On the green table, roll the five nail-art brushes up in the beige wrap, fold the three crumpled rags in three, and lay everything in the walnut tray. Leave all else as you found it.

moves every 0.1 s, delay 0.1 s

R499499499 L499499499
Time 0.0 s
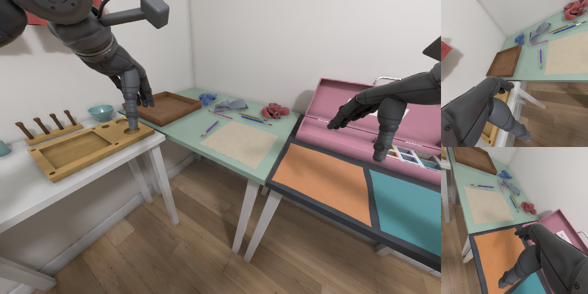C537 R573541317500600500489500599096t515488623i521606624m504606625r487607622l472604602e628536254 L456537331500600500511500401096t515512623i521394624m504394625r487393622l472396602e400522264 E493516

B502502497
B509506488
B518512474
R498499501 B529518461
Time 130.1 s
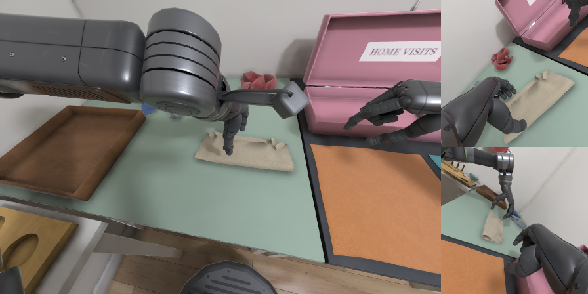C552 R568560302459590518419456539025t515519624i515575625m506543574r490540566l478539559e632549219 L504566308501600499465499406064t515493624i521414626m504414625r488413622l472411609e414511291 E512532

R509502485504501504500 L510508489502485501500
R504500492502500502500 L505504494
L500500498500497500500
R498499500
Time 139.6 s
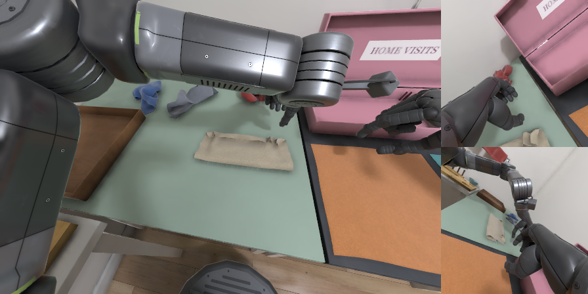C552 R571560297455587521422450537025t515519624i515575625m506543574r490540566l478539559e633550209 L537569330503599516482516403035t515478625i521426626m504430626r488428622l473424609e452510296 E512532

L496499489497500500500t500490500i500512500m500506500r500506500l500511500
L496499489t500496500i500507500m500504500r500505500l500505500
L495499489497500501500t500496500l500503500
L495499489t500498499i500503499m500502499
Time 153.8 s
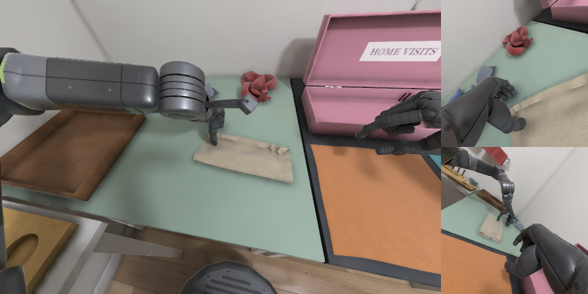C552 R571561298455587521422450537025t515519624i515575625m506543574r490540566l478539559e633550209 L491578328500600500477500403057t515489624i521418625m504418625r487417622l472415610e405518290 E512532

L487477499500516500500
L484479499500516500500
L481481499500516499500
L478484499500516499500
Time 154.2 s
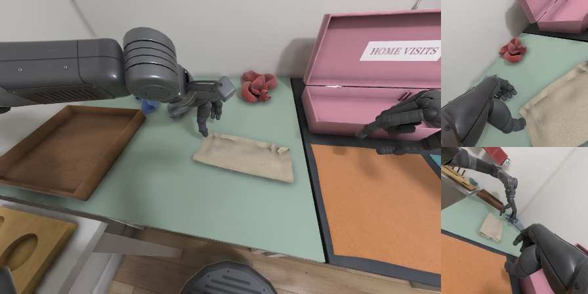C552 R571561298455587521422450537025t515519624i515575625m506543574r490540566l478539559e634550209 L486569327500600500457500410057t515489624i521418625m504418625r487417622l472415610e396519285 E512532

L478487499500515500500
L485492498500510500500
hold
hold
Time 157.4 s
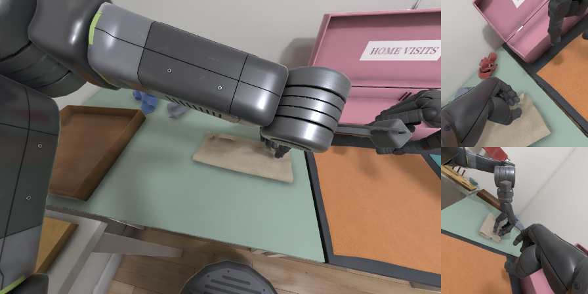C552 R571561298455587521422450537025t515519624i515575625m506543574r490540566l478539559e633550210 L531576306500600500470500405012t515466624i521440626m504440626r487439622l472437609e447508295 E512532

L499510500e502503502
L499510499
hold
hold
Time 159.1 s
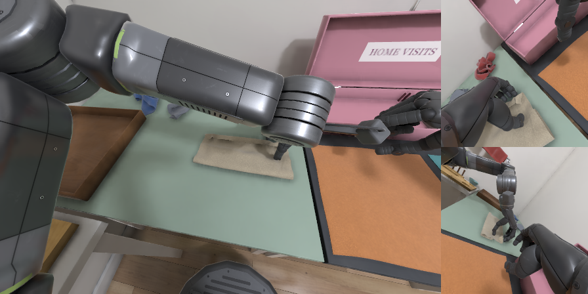C552 R571561298455587521422450537025t515519624i515575625m506543574r490540566l478539559e633550210 L532581312500600500470500405044t516479623i521423625m504417624r487420622l472418609e448511297 E512532

Lt499504500
Lt500502500
Lt500502500
hold
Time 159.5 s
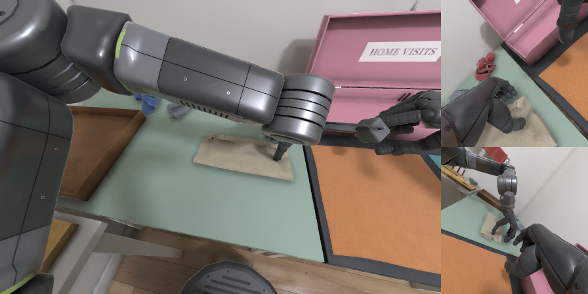C552 R571561298455587521422450537025t515519624i515575625m506543574r490540566l478539559e633550210 L532580312500600500470500405055t515488624i521419626m504419625r487418622l472416609e448511297 E512532

L498497499t500494500i500506500m500505500r500506500l500505500
L497493499t500488500i500511500m500511500r500511500l500511500
L496488500t500488500i500512500m500512500r500512500l500512500
L494487500t500489500i500513500m500512500r500512500l500511500
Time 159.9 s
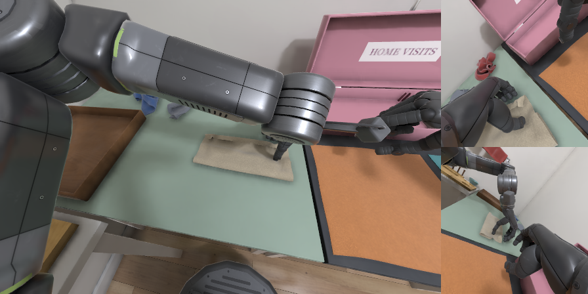C552 R571561298455587521422450537025t515519624i515575625m506543574r490540566l478539559e633550210 L532580312500600500470500405045t515484624i521424626m504423625r487424622l472422609e447511297 E512532

L491488501t500490500i500511500m500512500r500511500l500511500
L489490501t500490500i500506500m500505500r500506500l500505500
L488492501t500497500i500504500m500505500r500504500l501505500e489494497
L488493500t500497500
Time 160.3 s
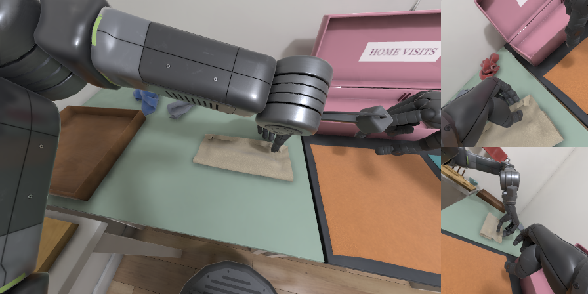C552 R571561298455587521422450537025t515519624i515575625m506543574r490540566l478539559e633550210 L529575312500600500470500405016t515469624i521438626m504437625r487437622l472435609e443508295 E512532

L487494501t500497499i500504499
L487495501t501488497i500507498m500504499
L486497501t500498500i500501500m500501500
L486498501t500502501i500498501m500499500
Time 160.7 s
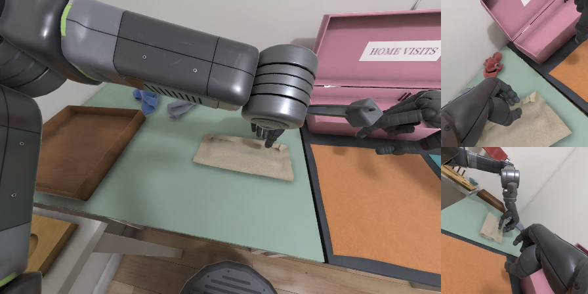C552 R571561298455587521422450537025t515519624i515575625m506543574r490540566l478539559e633550209 L524573313500600500470500405005t515462623i521443625m504441625r487439622l473437609e438507295 E512532

L486498501i500496501
L486499501
L487501501
L487503501
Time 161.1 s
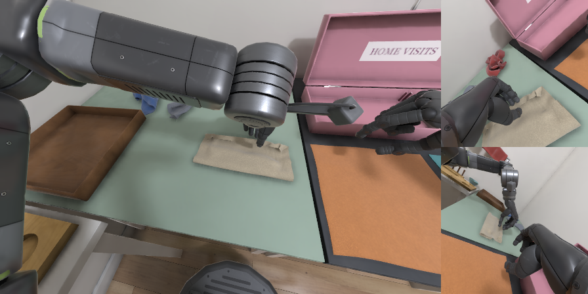C552 R571561298455587521422450537025t515519624i515575625m506543574r490540566l478539559e633550209 L519573313500600500470500405012t515467624i521440626m504440625r487439622l473437609e433508294 E512532

L488505500
L490507500
L494507500
hold
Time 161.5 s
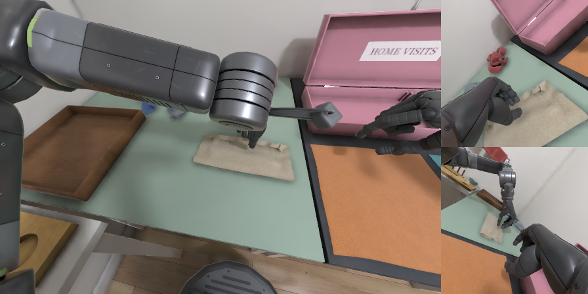C552 R571561298455587521422450537025t515519624i515575625m506543574r490540566l478539559e633550209 L515575314500600500470500405012t515467624i521440626m504439625r487439622l473437609e429509295 E512532

L499500499
hold
hold
L499503499
L499507499
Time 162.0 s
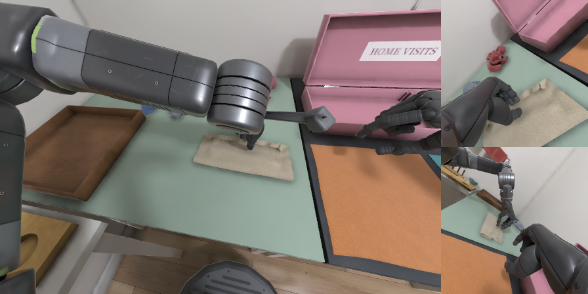C552 R571561298455587521422450537025t515519624i515575625m506543574r490540566l478539559e633550209 L515576314500600500470500405012t515467624i521440626m504439625r487439622l473437609e429510295 E512532

L499511499e502502502
L499510500
hold
L499502499
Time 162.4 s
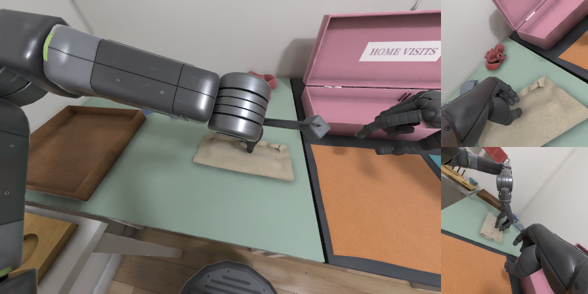C552 R571561298455587521422450537025t515519624i515575625m506543574r490540566l478539559e633550210 L515580314500600500470500405012t515467624i521440626m504439625r487439622l473437609e430511296 E512532

hold
hold
hold
L500501501t500506500i500494500m500495500r500495500l500495500
L500501503t500513499i500487499m500489500r500490500l500491500
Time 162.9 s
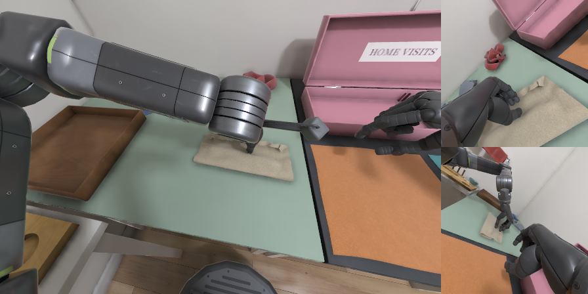C552 R571561298455587521422450537025t515519624i515575625m506543574r490540566l478539559e633550210 L515580314500600500470500405012t515467624i521440626m504439625r487439622l473437609e430511296 E512532

L500500505t500521499i501479499m500485500r500486500l500488500
L500500505t500526499i501475498m500482500r500484500l500484500
L501500504t500522499i500479498m500483500l500487500
L501500504t500517499i500489499m500487500
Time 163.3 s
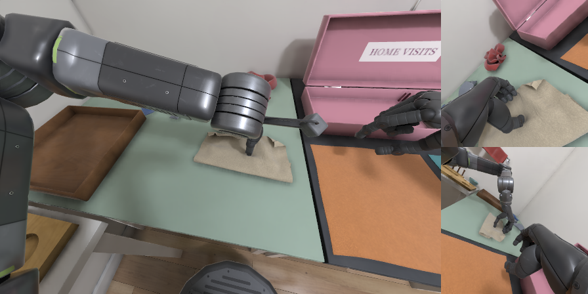C552 R571561298455587521422450537025t515519624i515575625m506543574r490540566l478539559e633550210 L516581316500600500470500405057t515489623i521413623m504421624r487420622l473419610e431511296 E512532

L501500504i500503501m500490500
L500500505t501490501i500511502m500502500r500504500l500504500
L500499505t502466498i499519501m500511500
L500499504t503451490i499524497m500516498
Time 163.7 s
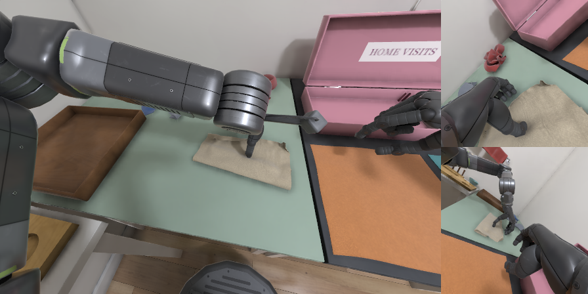C552 R571561298455587521422450537025t515519624i515575625m506543574r490540566l478539559e633550210 L516581318500600500470500405051t516486624i521421625m504419624r487422622l473420610e431512297 E512532

L500500502t503460489i499521497m500514498r500503500l500503500
Lt502479493i500515497m500514498r500507500l500508500
Lt500500502i500506500m500510500r500513500l500513500
Lt499509505i500503500m500506501r500513500l500513500
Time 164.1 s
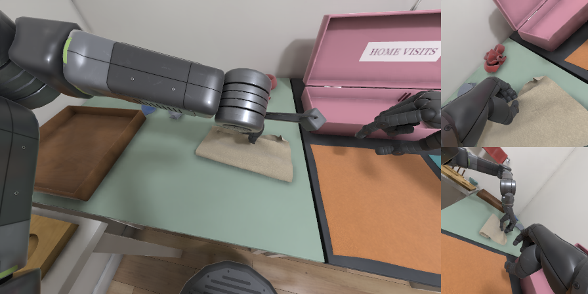C552 R571561298455587521422450537025t515519624i515575625m506543574r490540566l478539559e633550209 L516581319500600500470500405000t518451616i521438623m504436622r487427622l473426610e431512297 E512532

Lt498514506i500500501m500502502r500511500l500510500
Lt498518506i500496502m500500502r500508499l500507499
hold
L499499500t499513502i501489501m500489501r500490500l501491500
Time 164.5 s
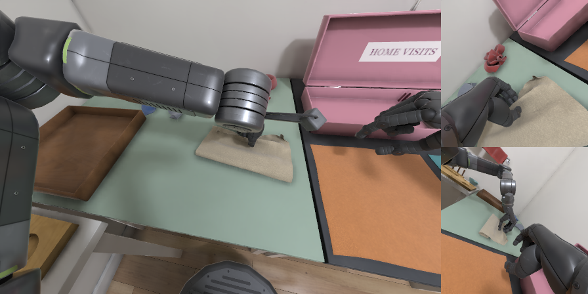C552 R571561298455587521422450537025t515519624i515575625m506543574r490540566l478539559e633550210 L516581319500600500470500405015t516469623i520438625m504439625r487441621l472439609e431512297 E512532

Lt499515501i501483501m500484501r500483500l499487501
Lt500521500i501477500m500483500r500479500l500483500
L499500499t500520500i500480499m500486500r501488500l500487499
Li500485499m500489500r500493500l501490499
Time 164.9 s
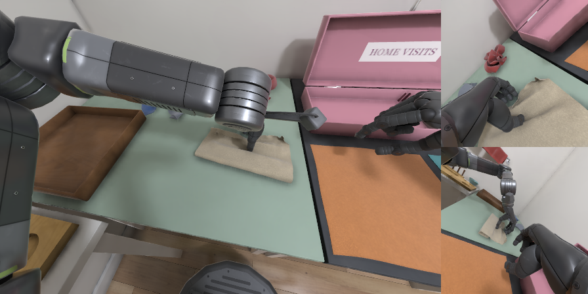C552 R571561298455587521422450537025t515519624i515575625m506543574r490540566l478539559e633550210 L516581319500600500470500405050t515485624i522419625m504423625r487423622l472424610e431512297 E512532

Lt500504500i500498500m500492500r500497500
Lt500498500i500506501
Lt500495500i500509501
Lt500495500
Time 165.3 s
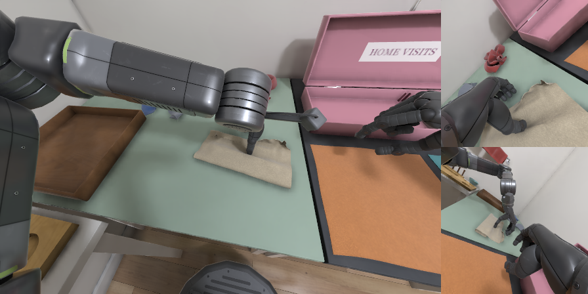C552 R571561298455587521422450537025t515519624i515575625m506543574r490540566l478539559e633550210 L516581319500600500470500405062t515491624i521415625m504415625r487418622l473416609e431512297 E512532

Lt500495500i500505500m500500501
Lm500503500
Li499504500m500504500
Li500501500m500505500
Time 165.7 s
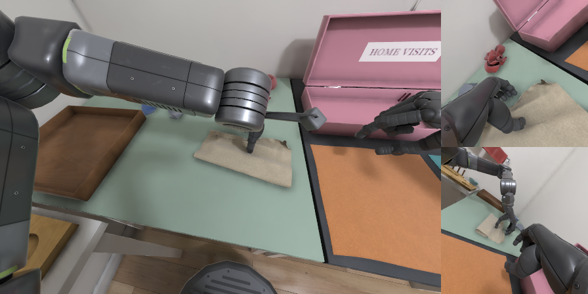C552 R571561298455587521422450537025t515519624i515575625m506543574r490540566l478539559e633550210 L516581319500600500470500405055t515487624i521419625m504416625r487418622l473416609e431512297 E512532

L499499499t500498500i500503500m500502500r500502500l500503500
L497495499t500493500i500508500m500506500r500508500l500509500
L494489500t500488500i500512500m500511500r500512500l500513500
L490485501t500489500i500512500m500512500r500512500l500513500
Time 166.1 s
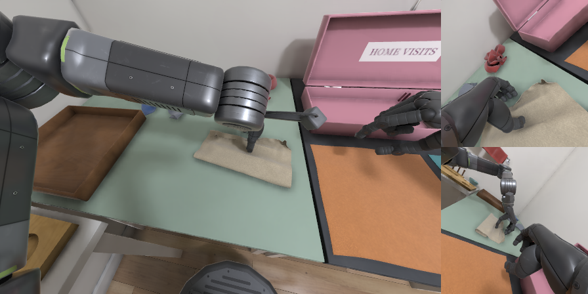C552 R571561298455587521422450537025t515519624i515575625m506543574r490540566l478539559e633550209 L516580319500600500470500405046t515483624i521424625m504421625r487423622l473422609e431512297 E512532

L487486502t500490500i500512500m500512500r500512500l500512500
L485489502t500491500i500505500m500512500r500505500l500505500
L484492502t500492500i500505500m500505500r500505500l500505500
L483493502500501500500t500497500i500504500m500505500r500504500l500502500e483499495
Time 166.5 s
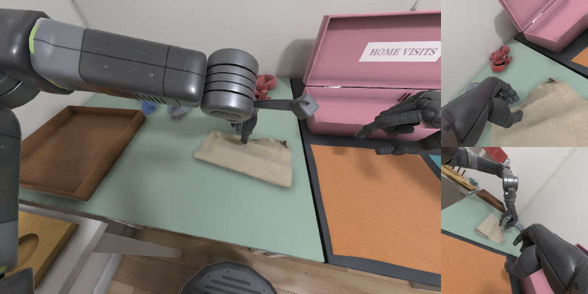C552 R571561298455587521422450537025t515519624i515575625m506543574r490540566l478539559e633550210 L511575320500600500470500405019t515471624i521436625m504436625r487435622l473435609e426511295 E512532

L483494502t500497500e483499495
L482495503t501488496i499507498m500505499e483500495
L482496502t499500500i500501500m500501500e483501495
L482498502t500501501i500499500
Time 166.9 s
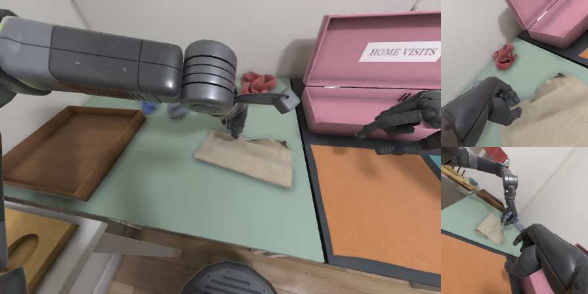C552 R571561298455587521422450537025t515519624i515575625m506543574r490540566l478539559e634550210 L504573321500600500469500405005t516462622i521443625m504441625r487439622l472437609e418511292 E512532

L482499503
L482498503t500502501
L482500502
L482501502
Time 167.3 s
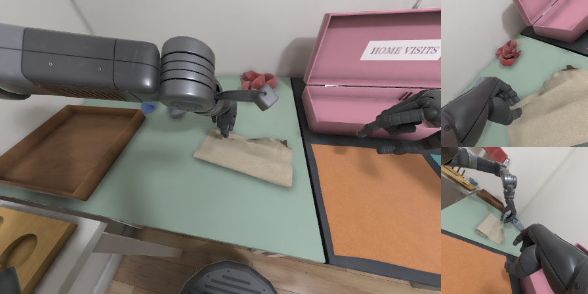C552 R571560297455587521422450537025t515519624i515575625m506543574r490540566l478539559e634550209 L498573322500600500469500405012t515467625i521440625m504440625r487439622l472437609e412511291 E512532

L483503503500501500500
L484506502
L487508502
L492506500
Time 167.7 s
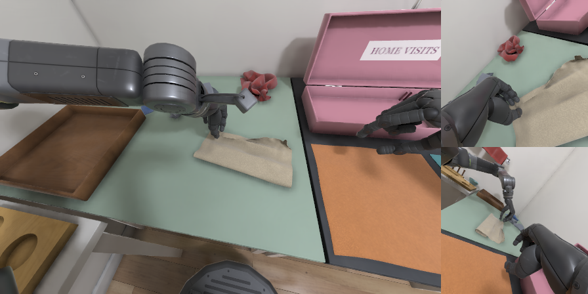C552 R571560297455587521422450537025t515519624i515575625m506543574r490540566l478539559e634550209 L492575323500600500468500405012t515467625i521440625m504440625r487439622l472437609e406514289 E512532

hold
L499500499
hold
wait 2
L499503499e501498500
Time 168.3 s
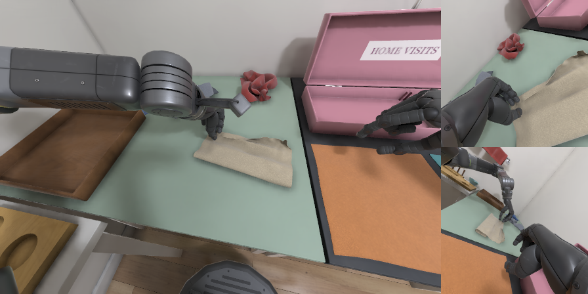C552 R571560297455587521422450537025t515519624i515575625m506543574r490540566l478539559e634550209 L491576323500600500468500405012t515467625i521440625m504440625r487439622l472437609e404515289 E512532

L499507499
L499510499
L499510499
L499506500
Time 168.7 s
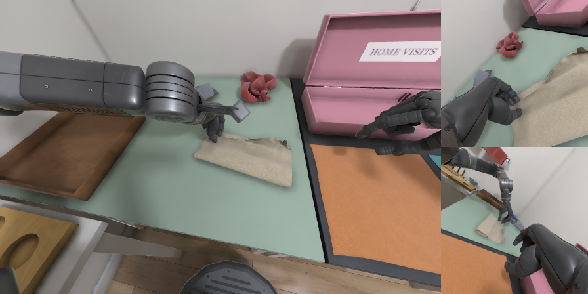C552 R571561298455587521422450537025t515519624i515575625m506543574r490540566l478539559e634550209 L491580323500600500468500405012t515467625i521440625m504440625r487439622l472437609e405516289 E512532

hold
L499501499
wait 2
L500501501t500506499i500493500m500493500r500495500l500495500
L500501503t500513499i500485500m500486500r500489500l500489500
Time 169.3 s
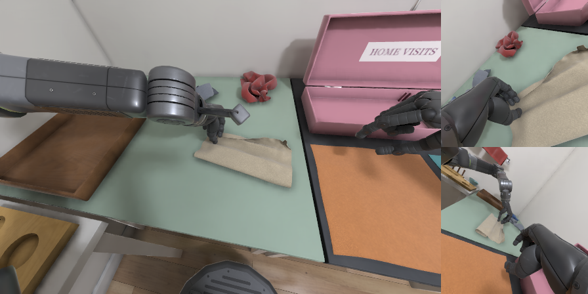C552 R571561298455587521422450537025t515519624i515575625m506543574r490540566l478539559e634550210 L491580324500600500468500405012t515467625i521440625m504440625r487439622l472437609e405517290 E512532

L501501505t500521499i500478500m500478500r500486500l499485500
L501500505t500525499i500474499m500475499r501488500l500484500
L501500504t500522499i500478499m500479499r500489500
L500500504t500516499i500487499m500487499
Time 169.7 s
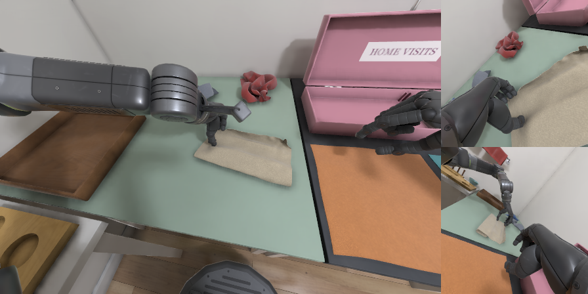C552 R571561298455587521422450537025t515519624i515575625m506543574r490540566l478539559e634550210 L492580326500600500468500405057t515488623i521416624m504416624r488424622l472419609e406517290 E512532

L500500504t501501500i500503501m500498500r500497500l501500500
L500499504t501473499i500519501m500510501
L501499504t503453492i500528498m500516500r500501500
L501500504t504452487i499527496m500516499l500501500
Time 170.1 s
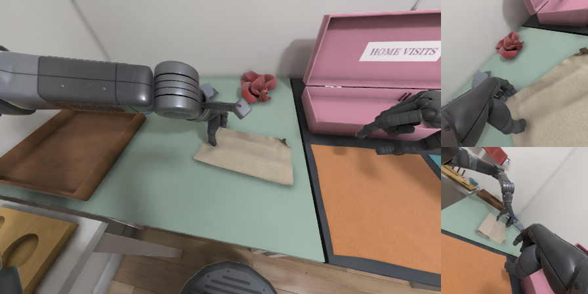C552 R571561298455587521422450537025t515519624i515575625m506543574r490540566l478539559e634550210 L492580328500600500468500405037t516473622i521425625m504417624r488419622l473417609e407517291 E512532

L500500503t503468488i499521495m500515498r500505500l500505500
Lt501490497i500511498m500512499r500511500l500511500
Lt499504504i500505500m500508500r500514500l500513500
Lt498510506i500503501m500503501r500512500l500511500
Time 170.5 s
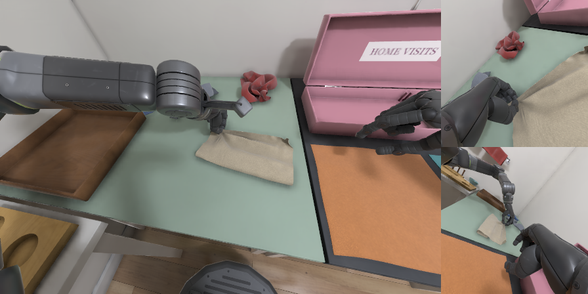C552 R571561298455587521422450537025t515519624i515575625m506543574r490540566l478539559e634550209 L492581328500600500468500405000t518449615i520438623m504433623r488427622l473425609e407518291 E512532

Lt497513507i500501501r500508500l500508500
Lt498511505m500500501r500505500l500506500
Lt499508503i501498501r500504500l500504500
Lm500501501l500503500
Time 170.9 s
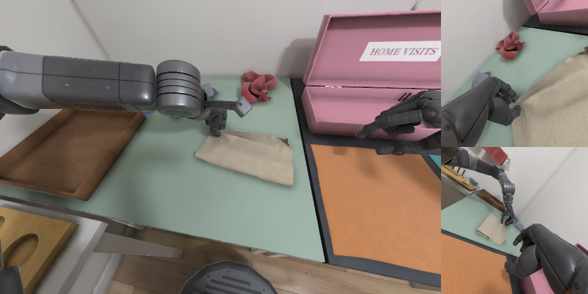C552 R571561298455587521422450537025t515519624i515575625m506543574r490540566l478539559e634550209 L492581329500600500468500405011t516463622i521440624m504434624r488438622l473436609e407518291 E512532

Lt500504501r500502500
Li500498501
Lt500503501l500501500
hold
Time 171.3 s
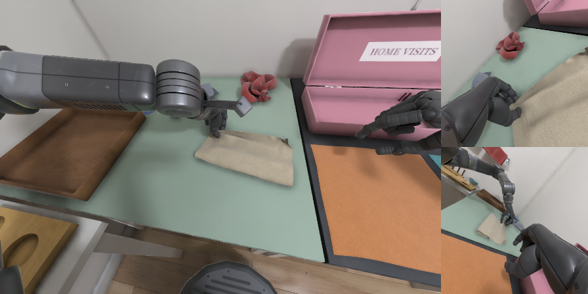C552 R571561298455587521422450537025t515519624i515575625m506543574r490540566l478539559e634550209 L492580329500600500468500405014t515466623i521439625m504435625r488440622l472438609e407517291 E512532

Lt500502501r500501500
hold
hold
Ll500501500
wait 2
Lr500501500
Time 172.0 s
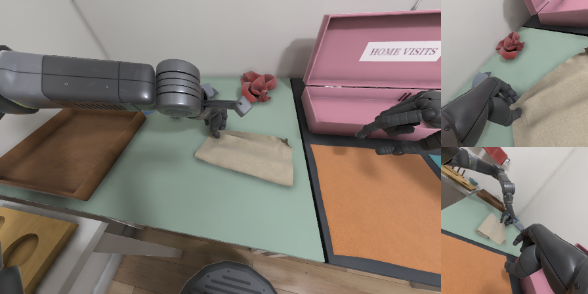C552 R571561298455587521422450537025t515519624i515575625m506543574r490540566l478539559e634550210 L492580329500600500468500405015t515466624i521438625m504435625r488441622l472440609e407517291 E512532

L499500499
L500494498t499507501i500495501m500496501r500495501l499495501
L500487497t499518501i500483501m500486501r500485501l499482502
L502481494t500526500i500475500m500478500r500473500l498475501
L503480492t500523500i500479500m500482500l500478499e502489496
L505482489500501500500i500488499m500489499l502489498e504488496
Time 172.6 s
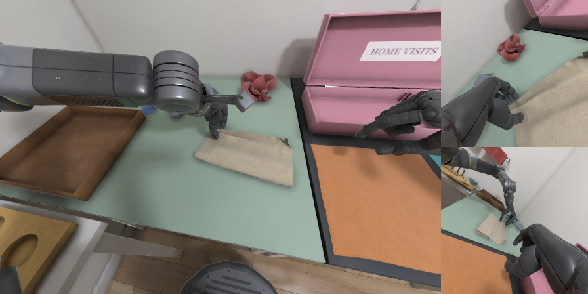C552 R571561298455587521422450537025t515519624i515575625m506543574r490540566l478539559e634550209 L493577328500600500469500405045t515482625i521423626m504422626r487427623l471423612e407516290 E512532

L506483488r500492499l502493498
L507487486500501500500m500498500
L507487485
L507489483r500499500
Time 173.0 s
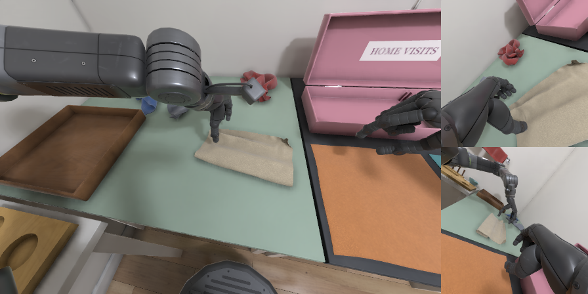C552 R571561298455587521422450537025t515519624i515575625m506543574r490540566l478539559e634550209 L495570323500600500468500405070t515496625i521411625m504411625r487411622l472410609e409511289 E512532

L508490483
L509493482500501500500
L509494482
L508495482
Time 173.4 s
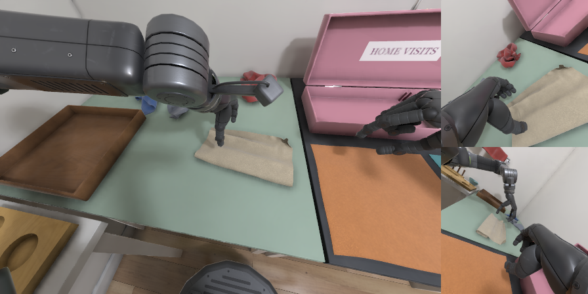C552 R571561298455587521422450537025t515519624i515575625m506543574r490540566l478539559e634550209 L499567317500600500467500406071t515496625i521411625m504411625r487410622l472409609e411508288 E512532

L508496482
L509499481500501499500e510492499
L509501481
L508504482
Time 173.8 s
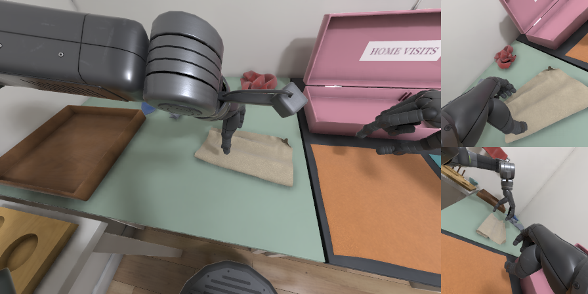C552 R571561298455587521422450537025t515519624i515575625m506543574r490540566l478539559e634550209 L503566309500600501466501406071t515496625i521411625m504411625r487410622l472409609e416504288 E512532

L508507484
L506512487
L504515490500501500500
L501511494
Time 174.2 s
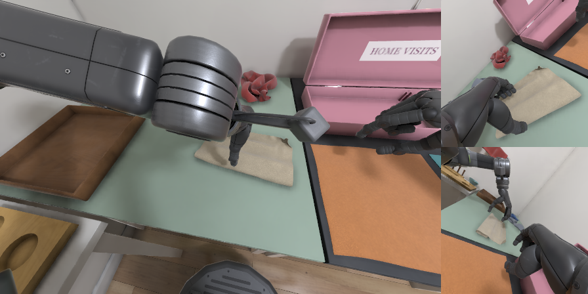C552 R571561298455587521422450537025t515519624i515575625m506543574r490540566l478539559e633550210 L506569303501600501466501406071t515496625i521411625m504411625r487410622l472409609e420504290 E512532

L500505497
hold
hold
hold
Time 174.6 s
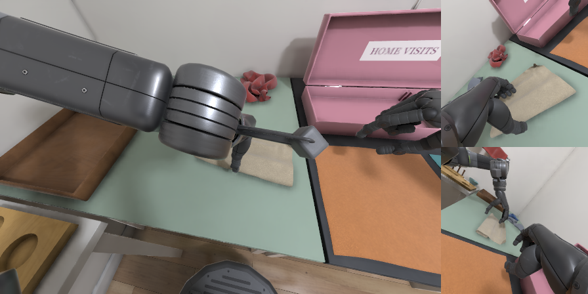C552 R571561298455587521422450537025t515519624i515575625m506543574r490540566l478539559e633550209 L507572302500600500465501406071t515496625i521411625m504411625r487410622l472409609e421505290 E512532

L499503499
L498508498
L498512496
L498512496
L498510497
